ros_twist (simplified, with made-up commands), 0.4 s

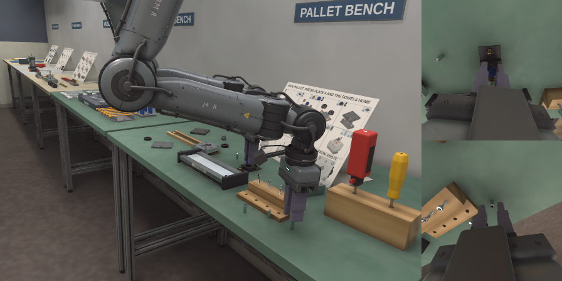R 239 -333 45, 0 0 -100, -40 -92 0, 22. L 409 -2 38, 0 0 -100, -27 -96 0, 18. Base. Camera -308 -756 408, 56 77 -29, 81 -58 4

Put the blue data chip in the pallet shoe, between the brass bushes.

right_twist: {linear: {x: 0.000, y: 0.000, z: 0.000}, angular: {x: 0.00, y: 0.00, z: 0.00}}
right_gripper: {position: 0.022}
left_twist: {linear: {x: -0.001, y: 0.000, z: -0.014}, angular: {x: 0.00, y: 0.00, z: 0.00}}
left_gripper: {position: 0.000}
cmd_vel: {linear: {x: 0.000, y: 0.000}, angular: {z: 0.000}}
